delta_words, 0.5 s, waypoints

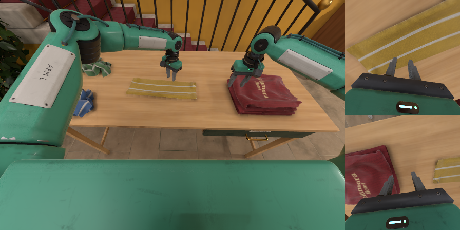R 321 408 444, -1 100 5, -100 -1 2, 51. L -9 481 583, -4 100 0, -77 -3 63, 32. Base. Head 0 57. Camera 1383, 0 84 54, 100 0 0

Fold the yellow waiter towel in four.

R right 66 up 18 near 60 tipaway 1 ccw 1 open 5 L right 98 down 11 near 17 tipaway 1 ccw 21 tipleft 1 E500500
